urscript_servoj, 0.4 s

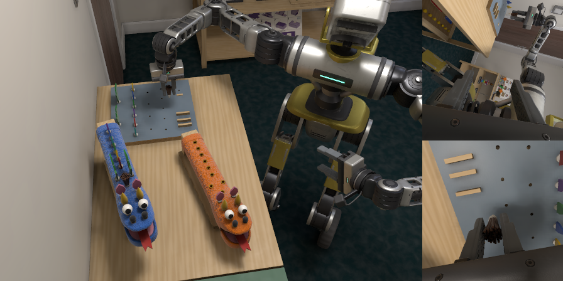R joints 98 122 -92 117 -92 96 -43, 195 -530 112, -1 0 -100, 62 -79 0, 23. L joints 67 53 -70 109 146 -68 13, 329 57 202, -44 -84 -31, -15 -27 95, 56. Torso joints 358. Base. Camera 1109 83 1107, -59 -28 -76, -44 90 1
servoj([1.7091, 2.1218, -1.6130, 2.0369, -1.6015, 1.6777, -0.7475]) # right
rq_move(202) # right
servoj([1.1779, 0.9282, -1.2301, 1.8994, 2.5505, -1.1870, 0.2304]) # left
rq_move(125) # left
set_torso([0.358])
set_base([0.000, 0.000, 0.0000])

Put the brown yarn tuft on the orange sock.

servoj([1.7264, 1.8782, -1.5355, 2.1312, -1.5055, 1.7559, -0.4453]) # right
rq_move(254) # right
set_base([0.000, 0.000, 0.0002])
